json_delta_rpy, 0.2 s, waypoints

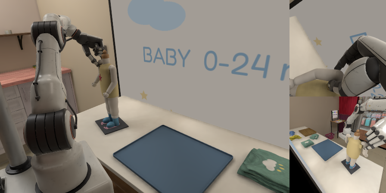R 440 585 387, 19 -45 -87, 93 38 1, 14, tips 22 42 176, 22 90 178, 10 64 90, -15 61 79, -31 59 72. Base. Camera 40 -557 618, 49 79 -37, 84 -55 -6

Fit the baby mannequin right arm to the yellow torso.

{"arm": {"position": {"x": -0.6, "y": 0.6, "z": -5.9}, "grip": 0.00, "thumb": {"thumb_x": 1.2, "thumb_y": 11.1, "thumb_z": -2.5}, "index": {"index_x": 1.5, "index_y": -11.3, "index_z": -2.9}, "middle": {"middle_x": 0.0, "middle_y": 0.0, "middle_z": -0.1}, "ring": {"ring_x": -0.4, "ring_y": 0.5, "ring_z": -0.4}, "little": {"little_x": 0.9, "little_y": -0.3, "little_z": 0.5}}, "base": {"forward": -0.2, "left": -0.1, "turn_left": 0.0}}
